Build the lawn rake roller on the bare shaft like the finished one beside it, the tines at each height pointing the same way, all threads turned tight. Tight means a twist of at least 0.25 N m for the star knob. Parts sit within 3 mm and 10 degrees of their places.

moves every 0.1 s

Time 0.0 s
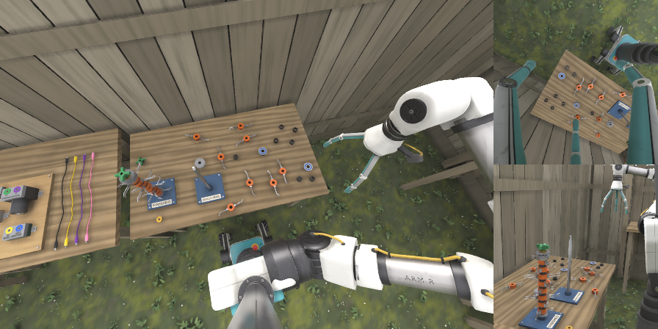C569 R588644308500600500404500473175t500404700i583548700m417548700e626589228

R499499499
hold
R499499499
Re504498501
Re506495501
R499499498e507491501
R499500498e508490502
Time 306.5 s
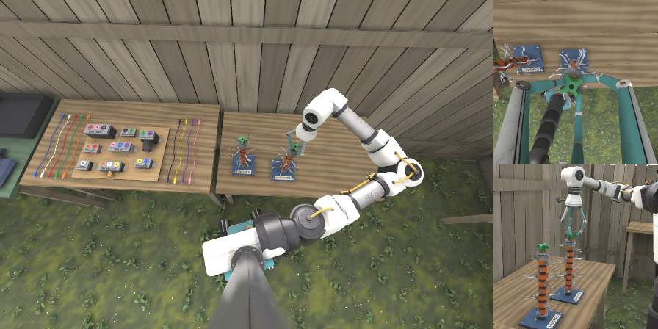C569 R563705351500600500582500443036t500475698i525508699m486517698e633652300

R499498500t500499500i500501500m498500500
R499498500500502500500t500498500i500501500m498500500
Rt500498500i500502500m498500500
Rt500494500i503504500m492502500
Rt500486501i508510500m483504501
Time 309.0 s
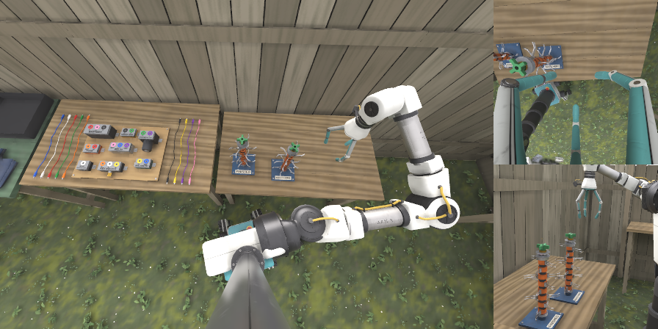C569 R601685341499600500581501441090t500449699i544526699m456526699e641645269

hold
hold
hold
hold
hold
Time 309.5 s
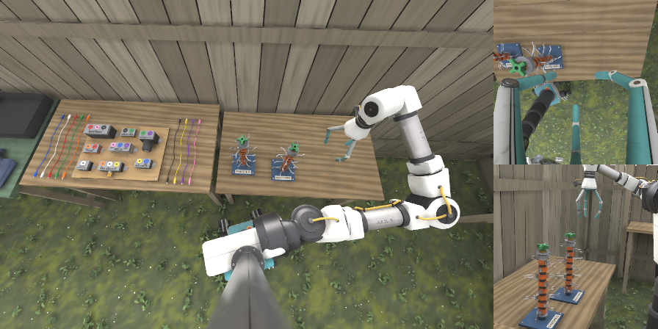C569 R601685341500600500581500441090t500449699i544526699m456526699e641645269

hold
hold
hold
hold
hold
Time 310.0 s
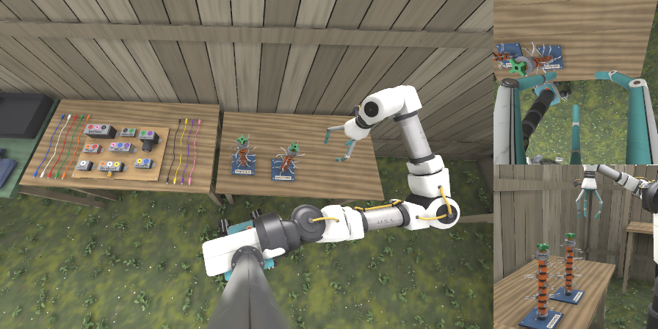C569 R601685341500600500581500441090t500449699i544526699m456526699e641645269

done
